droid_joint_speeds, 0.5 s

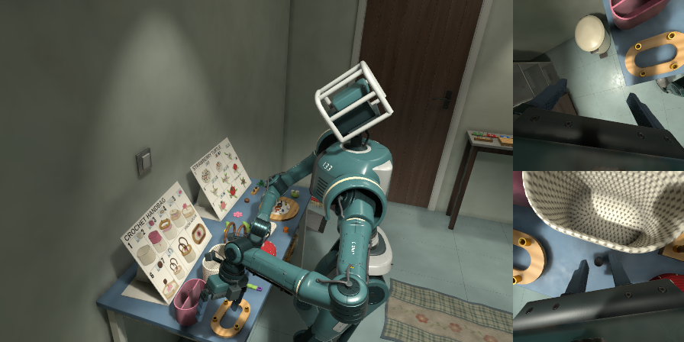R joints 51 4 -86 89 -148 84 69, 406 85 41, 32 8 -94, 27 -96 1, 38. L joints 31 79 -37 115 -116 80 -15, 426 417 189, 28 13 -95, -70 -65 -30, 110. Torso joints 419. Base. Camera 256 1146 1003, 8 -89 -45, -100 -10 2

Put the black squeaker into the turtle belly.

[-0.04, -0.01, -0.03, -0.08, -0.04, -0.08, 0.00, 0.66, 0.00, 0.00, 0.00, 0.00, 0.00, 0.00, 0.00, 0.00, 0.000, 0.000, 0.000, 0.000]
